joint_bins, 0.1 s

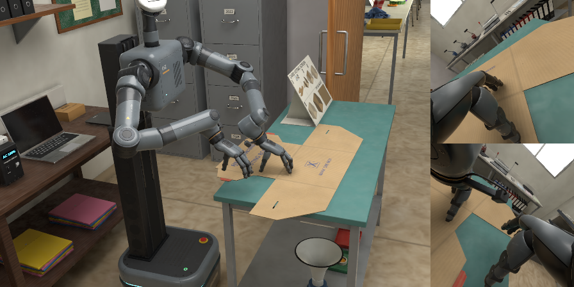R joints 15 60 -37 128 -163 77 -109, 453 -175 80, 8 -1 -100, 97 -22 8, 96, tips 17 -13 122, 29 106 123, 6 107 125, -18 107 121. L joints 63 26 -78 78 -151 70 -93, 573 -22 17, 2 1 -100, -99 -17 -3, 96, tips 18 13 122, 29 -106 123, 6 -106 125, -18 -107 121. Torso joints 686. Base. Camera 985 -1702 937, -34 84 -41, 94 34 -7

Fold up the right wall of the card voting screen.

128 128 128 128 128 128 128 255 128 128 128 128 128 128 128 128 128 128 128 128 128 128 128 128 128 128 128 232 128 128 128 128 128 128 128 128 128 128 128 128 128 128 128 128
